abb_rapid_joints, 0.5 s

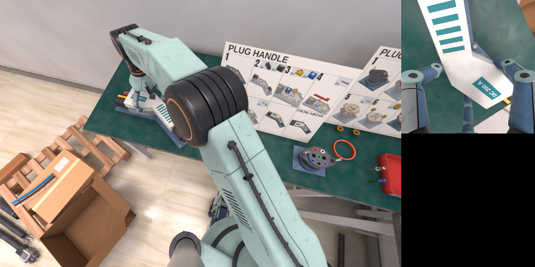R joints -62 54 54 -4 68 -53, 271 593 71, -10 2 -100, -44 90 6, 91, tips 0 -53 147, 52 30 146, -41 24 146. Torso joints 189. Base. Camera 28 235 642, 32 16 -93, 45 -90 0
MoveAbsJ [-61.7,54.2,53.8,-4.2,68.5,-53.1], vmax, fine, tool0;
g_MoveTo 91.1;
Set_thumb [0.0,-52.8,146.9];
Set_index [51.9,29.6,146.1];
Set_middle [-41.4,24.3,146.4];
Set_torso [188.8];
Set_base [0.0,0.0,0.0];

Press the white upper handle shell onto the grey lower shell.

MoveAbsJ [-64.4,52.7,57.3,-12.0,65.0,-47.1], vmax, fine, tool0;
g_MoveTo 75.7;
Set_thumb [2.0,-42.6,146.3];
Set_index [16.4,12.2,140.1];
Set_middle [-17.4,23.5,142.4];
Set_base [-0.1,0.0,0.0];
